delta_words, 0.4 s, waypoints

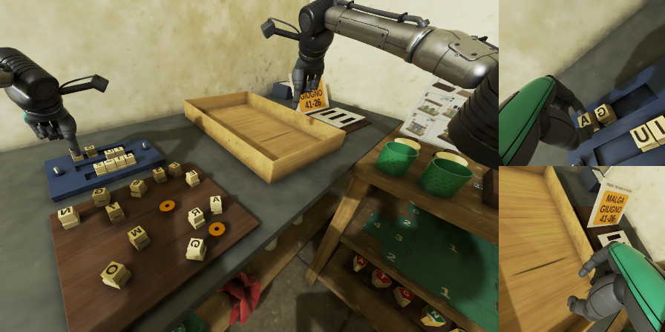R 147 166 566, 2 100 -1, 24 0 97, 20, tips 16 22 124, 15 71 126, 7 43 74, -10 41 66, -22 39 60. L -432 282 431, -2 100 -1, 70 1 -71, 7, tips 15 -31 124, 16 -60 125, 7 -45 63, -11 -43 55, -22 -42 50. Base. Head -10 14. Camera 329, 4 58 81, 100 -7 0

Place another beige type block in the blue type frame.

R left 1 down 1 away 1 tipaway 0 open 1t500499500i500500500m500500500r500500500l500500500 L left 1 down 2 near 1 tipaway 0 close 7t502481493i503520492m500500500r500500500l501501501 B500500500 E499500
